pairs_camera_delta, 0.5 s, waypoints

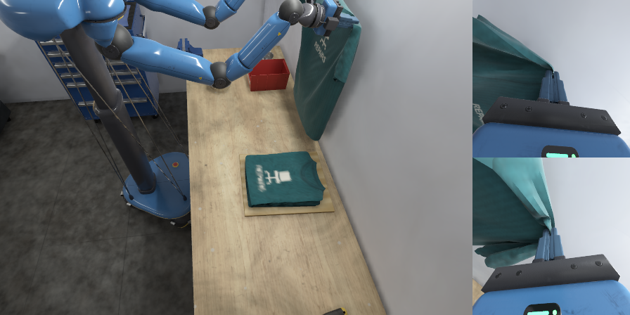R 384 -445 873, 97 1 25, 21 -59 -78, 3. L 329 -785 1116, 97 2 25, 21 -59 -78, 2. Base. Camera 1991, 3 -58 -81

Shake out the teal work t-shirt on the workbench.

R: position x=+42 y=+2 z=+9 rotation rx=+0.2 ry=+0.8 rz=+0.0 grip=-1 | L: position x=+42 y=+1 z=+9 rotation rx=-0.2 ry=+0.4 rz=-0.2 grip=-2
